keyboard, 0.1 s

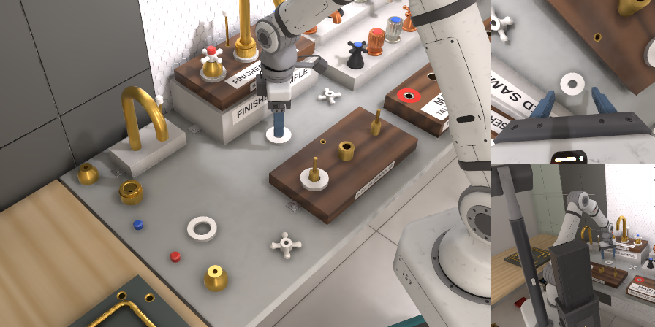R 46 838 958, 0 100 -1, 3 -1 -100, 72. Base. Camera 894, -2 71 70, 100 3 0

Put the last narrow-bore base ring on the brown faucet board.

> d1 f10
